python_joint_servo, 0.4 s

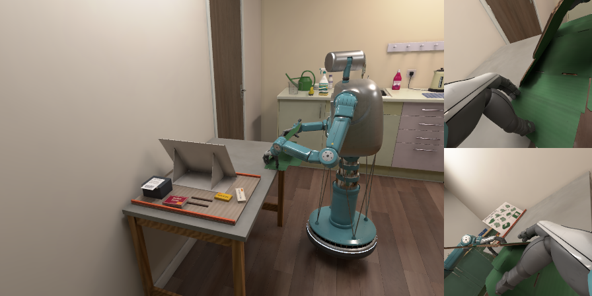R joints 10 26 -12 88 113 -63 -5, 408 -115 90, -35 93 -9, 94 35 -4, 96, tips 15 -12 123, 21 104 125, 4 106 126. L joints 15 35 -13 104 56 -64 -12, 462 231 19, -8 -19 -98, -85 53 -4, 65, tips 15 -6 125, 21 -87 125, 4 -85 125. Torso joints 283. Base. Camera 131 1803 771, 37 -86 -37, -93 -37 -6
right.servo_j([0.171, 0.461, -0.214, 1.536, 1.974, -1.098, -0.088])
right.gripper.move(0.096)
right.move_thumb(0.015, -0.012, 0.123)
right.move_index(0.021, 0.104, 0.125)
right.move_middle(0.004, 0.106, 0.126)
left.servo_j([0.259, 0.613, -0.227, 1.810, 0.972, -1.121, -0.213])
left.gripper.move(0.065)
left.move_thumb(0.015, -0.006, 0.125)
left.move_index(0.021, -0.087, 0.125)
left.move_middle(0.004, -0.085, 0.125)
torso.move(0.283)
base.move(0.000, 0.000, 0.000)

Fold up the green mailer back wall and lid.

right.servo_j([0.153, 0.535, -0.305, 1.664, 1.760, -0.881, 0.283])
right.move_index(0.021, 0.106, 0.124)
right.move_middle(0.003, 0.105, 0.126)
left.servo_j([0.261, 0.604, -0.239, 1.771, 0.973, -1.114, -0.233])
left.gripper.move(0.069)
left.move_thumb(0.014, -0.008, 0.125)
left.move_middle(0.002, -0.097, 0.126)
